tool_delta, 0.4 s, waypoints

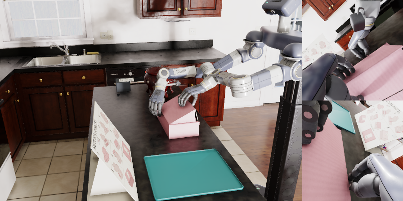R 35 677 1478, -3 99 -10, -31 -11 -94, 0, tips 14 44 124, 22 53 126, 4 51 125, -13 51 122, -27 53 109. L 186 616 1468, -33 94 -7, 92 33 19, 53, tips 15 -12 124, 21 -79 125, 4 -81 125, -12 -76 122, -27 -77 109. Base. Camera 750, -1 37 93, 100 2 0

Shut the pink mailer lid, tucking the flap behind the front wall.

R499500501t501503499i499496499m500499500r500501500l500500500 L499521512475500500502t500502500i500499500m500500500r500499500l500497500 B500500500
